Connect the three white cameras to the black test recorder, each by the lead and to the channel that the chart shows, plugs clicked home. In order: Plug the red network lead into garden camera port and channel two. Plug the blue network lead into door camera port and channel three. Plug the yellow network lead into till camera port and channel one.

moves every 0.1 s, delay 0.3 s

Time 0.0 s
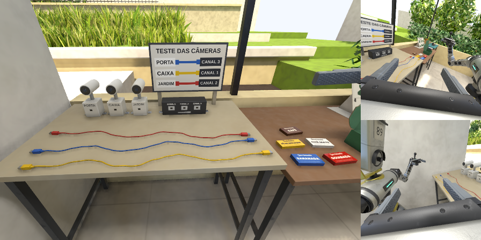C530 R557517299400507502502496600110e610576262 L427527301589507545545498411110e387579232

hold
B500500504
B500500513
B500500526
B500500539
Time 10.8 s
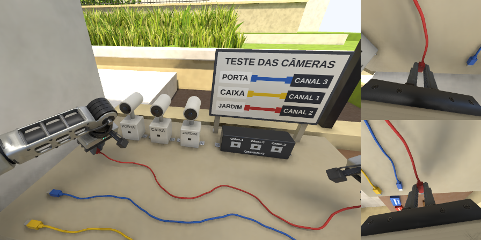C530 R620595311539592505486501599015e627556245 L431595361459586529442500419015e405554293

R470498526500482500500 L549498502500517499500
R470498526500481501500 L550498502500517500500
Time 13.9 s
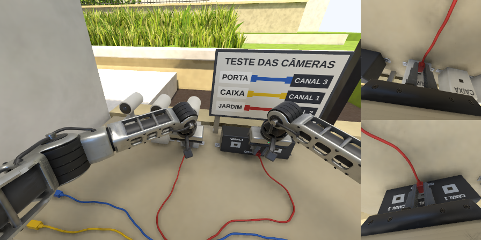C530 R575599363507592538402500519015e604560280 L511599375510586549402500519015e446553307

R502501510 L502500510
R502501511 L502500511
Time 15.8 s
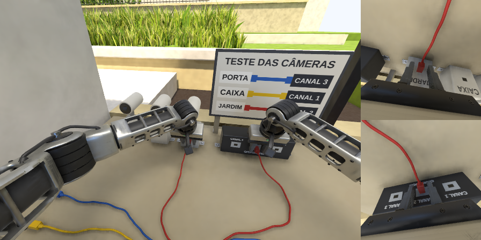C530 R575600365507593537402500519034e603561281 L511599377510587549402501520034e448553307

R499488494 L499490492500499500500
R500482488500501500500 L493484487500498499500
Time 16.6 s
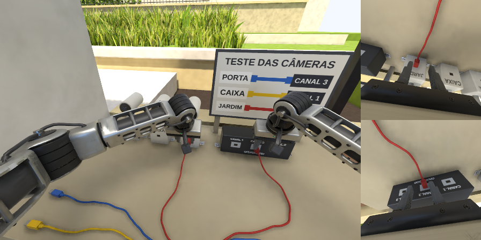C530 R578591356510592537404500527041e609559276 L504591369505586550400500510041e436551307

R524504472499518500500 L457504483499480500500
R523504472500518500500 L457504483499480500500
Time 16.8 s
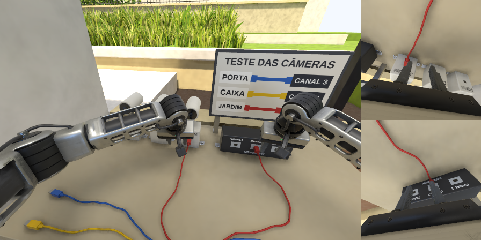C530 R582591350515592535408500539044e613559271 L496591365499586551400501498044e430552305

R524504471500518500500 L457504482499481500500e477507489
R524504471500518500500 L458504482499481500500
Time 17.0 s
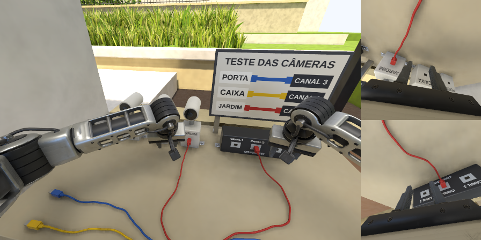C530 R588591344519593533414500551044e616559267 L486592361492587550401501483044e424553303

R523504472499518500500 L458504483500481501500
R523503472499518500500 L458504483500481501500e476496488
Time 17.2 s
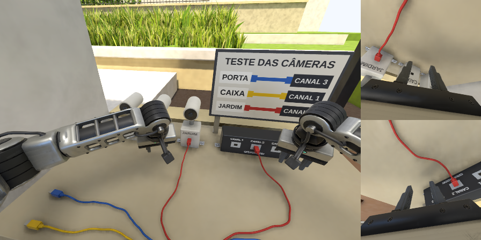C530 R593592338524592530422500562044e620558262 L477592357485587547405501469044e418554301

R524503471500518500500 L458504482499481500500e474492487
R524504471500518499500 L458503482499481500500
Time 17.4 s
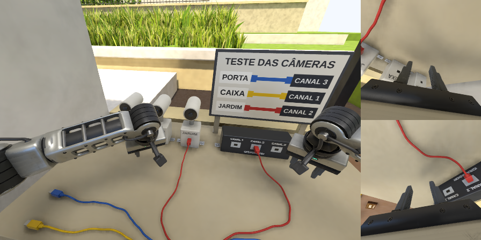C530 R598593331528592527431500573044e623558257 L468593353479587545410501456044e413555298

R523504471500518500500 L458503482499481500500
R522504471500518500500 L459503482500481500500
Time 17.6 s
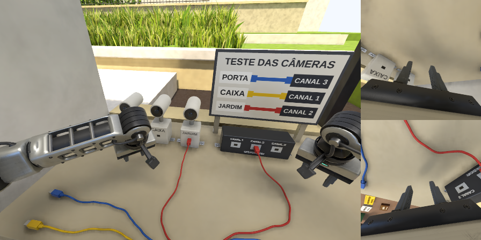C530 R603594325531592522442500581044e625556252 L459594350472587541418501443044e407553295

R523503471499518500500 L459503481500482500500e478493482
R523503471499518500500 L459503481499482500500e477489481
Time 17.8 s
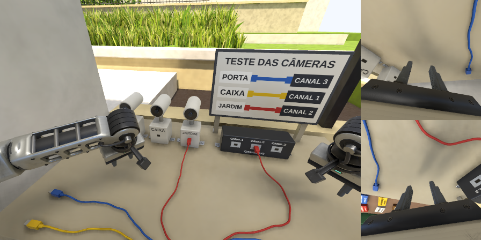C530 R608594319534592518453500588044e628554247 L449594346467587537426501432044e402553292

R523504471500518500503 L459503482499481500503e478491480
R522504471500518500500 L459504481500481500500
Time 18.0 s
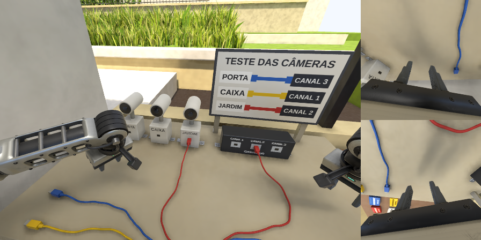C530 R613595312536592513466500594044e630551242 L441595342462587532437501422044e397552287

R522503471500518500500 L459504481499481500500
R521503472500517500500 L461503482499482500500
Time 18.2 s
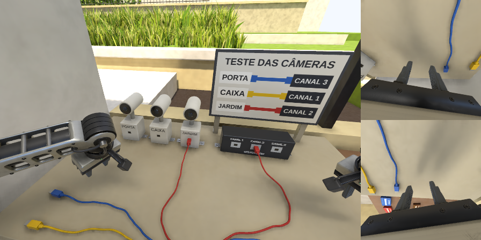C530 R618596306538592508479500598044e631547236 L431596338459587526448501415044e392550283

R520503475500516500500 L465503484500484500500
R515502481500512500500 L474502488500488500500
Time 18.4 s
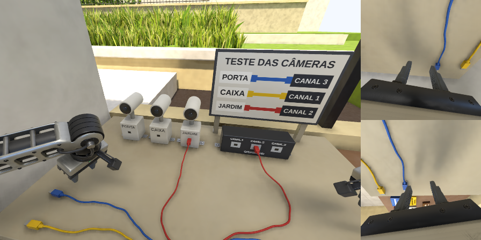C530 R623597300538592503493500600047e632543231 L422597333456587520461501408047e388549278

R509501488499508500500 L483501492500492500500
R504501494 L492501496
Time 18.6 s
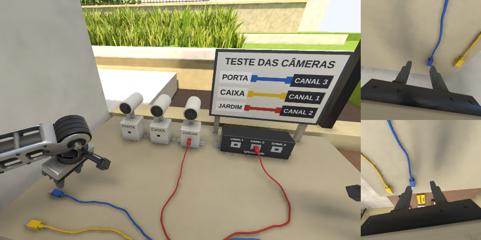C530 R628598294539592498505500600047e633538227 L414597330453588513474500404047e385548273

R502501498500501500500
L499500500
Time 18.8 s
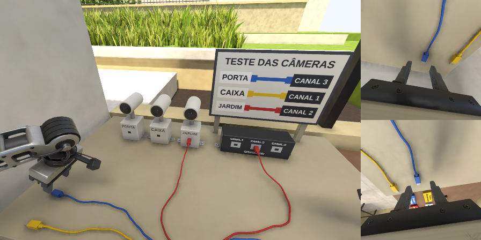C530 R631598290538592495514499599047e633536226 L409598327453588509481500402047e383547271

R500500500
hold
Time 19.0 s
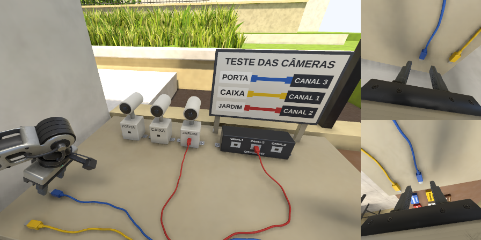C530 R631598289538592494516500599047e633535225 L408598327453588509483501401047e383547271

hold
R500503500500500500481 L501503500500501500481
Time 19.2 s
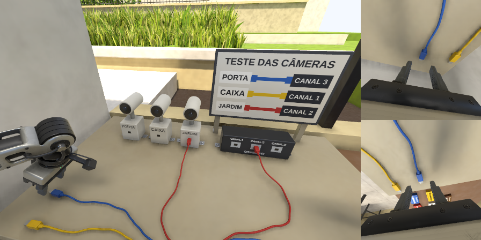C530 R631598289538592494516500599047e633535225 L408598327453588509483500401047e383547271

R500508500 L502508500500503500500
R500514500 L502514499499505500500
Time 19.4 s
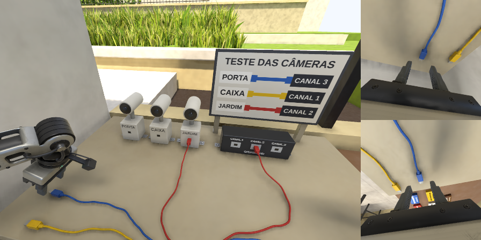C530 R631598289538592494516500599047e633535225 L408598327453588509483500401047e383547271

R501517500500501500500 L502517499500506500500
R501517501 L501517500500505500500
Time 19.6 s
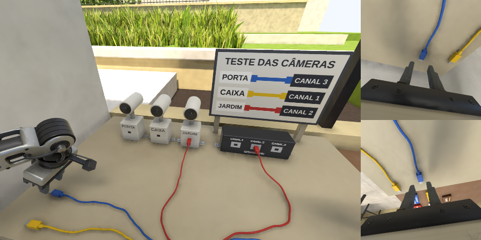C530 R631600289538592494516500599028e633535225 L408599327453588509481500402028e383547270

R500515501 L501515500500503500500
R500511500 L501511500
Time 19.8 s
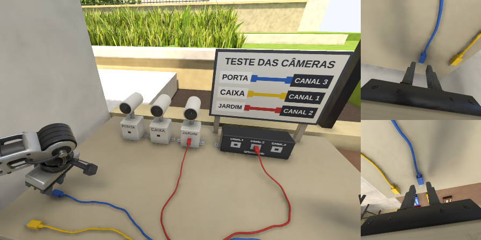C530 R632603289538592494516500599028e633537226 L408603326453588511477500403028e383548270

R500506500 L500506499
R500503500 L500502500
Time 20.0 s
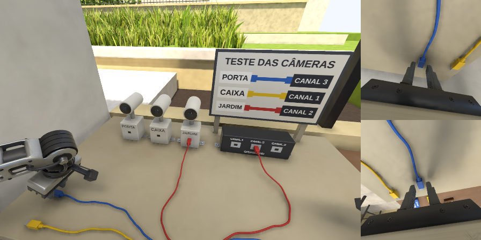C530 R632607289538592494517500599028e633538227 L409607326453588512474500403028e383549270

R500501500
hold
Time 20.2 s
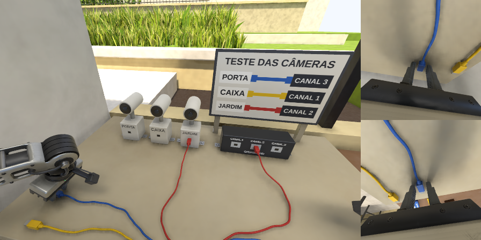C530 R632608289538592494517500599028e633539227 L409608326453588512474500403028e383550270

R500499500500500500472 L500500500500500500472
hold
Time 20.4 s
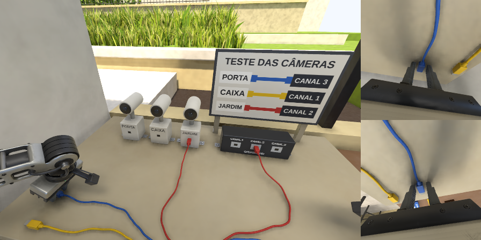C530 R632609289538592494517500599028e633539227 L409608326453588512474500403028e383550270

R500500500
hold
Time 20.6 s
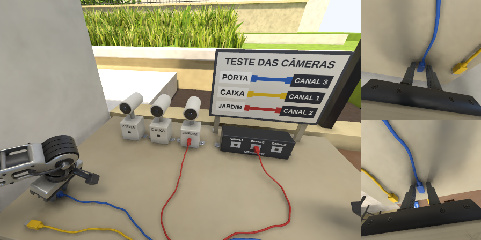C530 R632608289538592494517500599026e633539227 L409608326453588513474500403023e383550270

hold
hold
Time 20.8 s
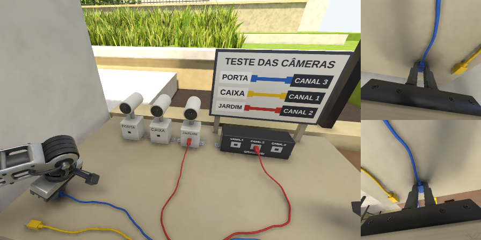C530 R632608289538592494517500599015e633539227 L409608326453588512474500403015e383550270

R499494501500498500500 L501495501500503500500
R498488503500495500500 L502488503500506500500
R497479506500490500500 L503479506500509500500
R494474509500486500500 L505473509500513500500
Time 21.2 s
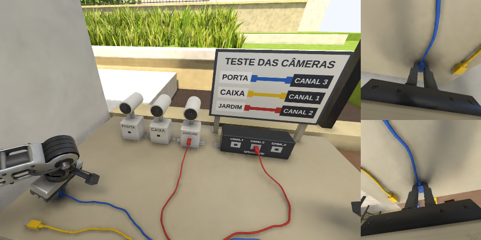C530 R631608289538592494516500599015e633538227 L409608326453588513474500404015e383549269

R490476515500484500500 L509476513500515500500
R486482521500483500500 L512483518500516500500
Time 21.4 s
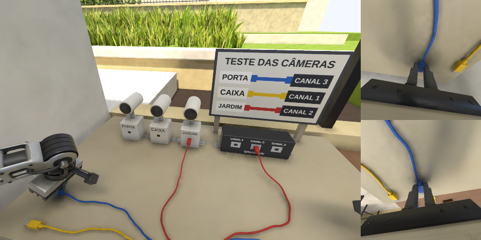C530 R631605290538592496511500599015e633537226 L409605327454588515468500405015e382548269

R482491527500482500500 L515491523500517500500
R479496529500482500500 L517495525500518500500
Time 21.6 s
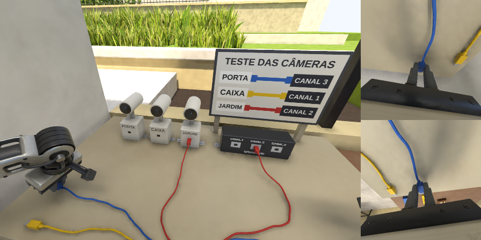C530 R629599293539592500500500600015e633537226 L410599329456588520458500409015e382546269

R478498530500482500500 L518497526500518500500
R479498530500482500500 L518498526500518500500
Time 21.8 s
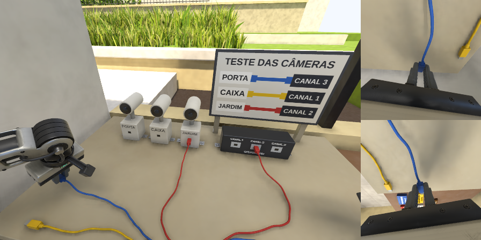C530 R626596298538592505486500599015e633540230 L413596334459588525448500415015e383546271

R479498531500482500500 L519498526500517500500
R478498530500482500500 L519498525500517500500
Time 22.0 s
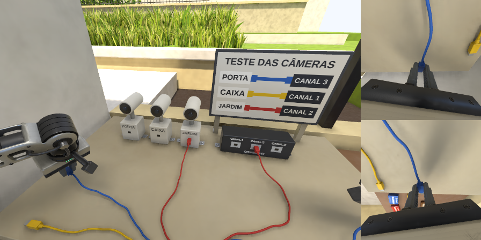C530 R621595304537592510473500596015e632546235 L417595339463588530436500423015e385547274

R478498530500482500500 L518498525500518500500
R478498530501482500500 L518498525501518500500
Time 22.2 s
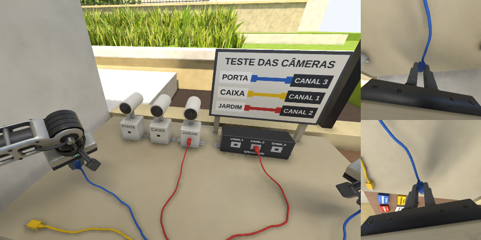C530 R617595311535592515460500592015e630550240 L421594345467588535427500432015e387547277

R478498530501482500500 L519498525501517499500
R478498529500482500500 L519498525500517499500
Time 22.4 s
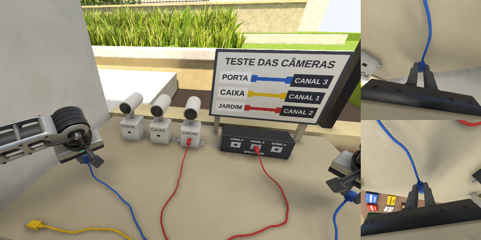C530 R612594317533592520448500585015e628554246 L425594350472588539418499442015e389548280

R477498529500482500500 L519497525500518500500
R477498530500482500500 L519497525500518500500
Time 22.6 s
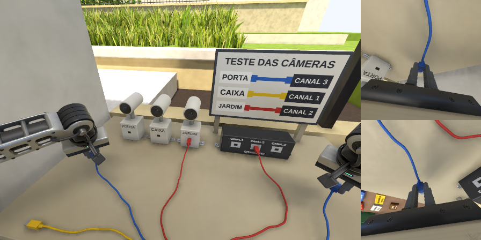C530 R607594324530592524437500577015e626556251 L429594356477588543411500454015e391548282

R478498530501482500500 L518498525500517500500
R478498529501482500500 L518498525501517500500
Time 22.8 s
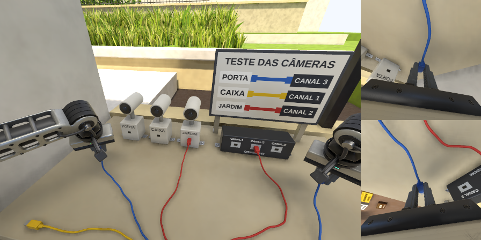C530 R602593330526593528427500568015e623558256 L433593362483588545406500466015e394548285

R481501527500482500500 L517501523501517500500
R485505525500483500500 L515505521500517500500
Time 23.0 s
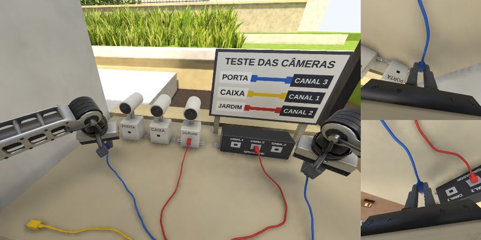C530 R597593337522593531418500557015e620559261 L438592367489588546402500479015e397548288

R491511522501484500500 L511511519500516500500
R496515518501485500500 L508515516500515499500
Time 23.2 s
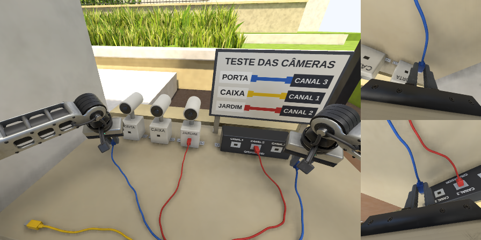C530 R594593342519592533413500549015e619559263 L441592371494588547401500488015e398548289

R499514512500489500500 L504514511500511500500
R500509507500493500500 L502509507501507500500
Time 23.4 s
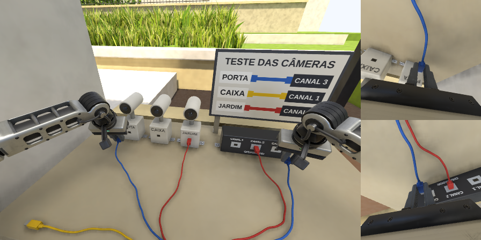C530 R590594349513592536406500534015e616560267 L445594377502588548400500504015e402549293

R500504503 L501504503
R500502501500499500500 L500501501500501500500
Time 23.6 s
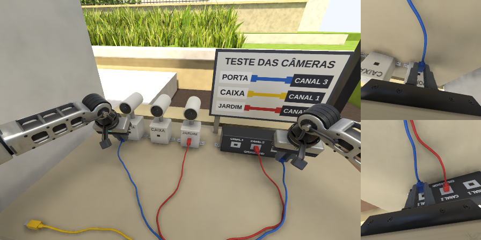C530 R589598352510592537403501524015e615561268 L446597380507588547401500514015e404550293

hold
L500500500
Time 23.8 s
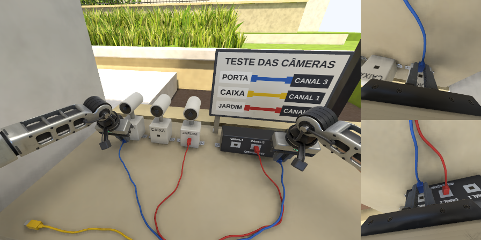C530 R589599353508592538402501520015e615561268 L446599381509588547402500518015e404551293

hold
hold
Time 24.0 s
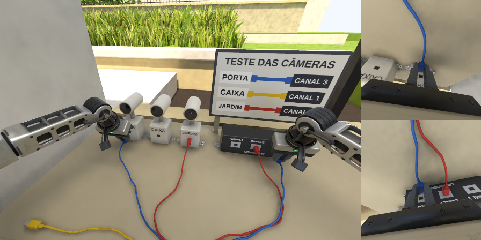C530 R589600353508592538402501519015e614561268 L446599382509588547402500519015e404551294

R502499501 L499500502
R504499503 L498500504
R506500506500499500500 L497499508500501500500
R507500508 L497499510501501500500
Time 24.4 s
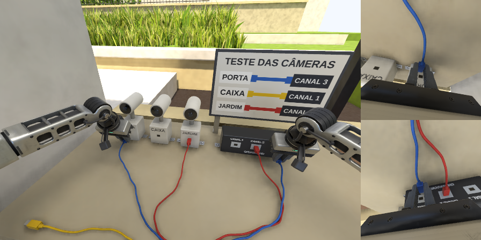C530 R589600353508592537402501519015e614561268 L446599382509588547402500519015e404551294

R507500509 L497499510
R506499509 L498499509
